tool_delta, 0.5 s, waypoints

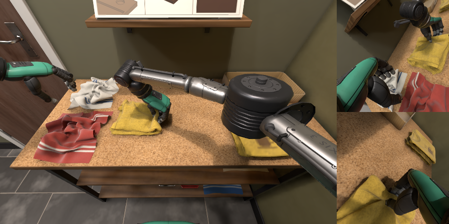R -38 428 374, -11 99 -1, 99 11 2, 2, tips 16 29 124, 21 46 124, 2 47 126, -13 47 122, -28 49 109. L -342 292 347, 11 98 14, -62 18 -76, 50, tips 15 -14 124, 21 -79 125, 4 -79 125, -13 -80 121, -28 -82 109. Base. Head 0 38. Camera 1255, 0 74 67, 100 0 0

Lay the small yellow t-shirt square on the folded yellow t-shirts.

R499497489498500500498t504534486i497483491m503491495r500500500 L500500500500500500501t500500500i500500500m500500500r500500500l501500500 B500500500
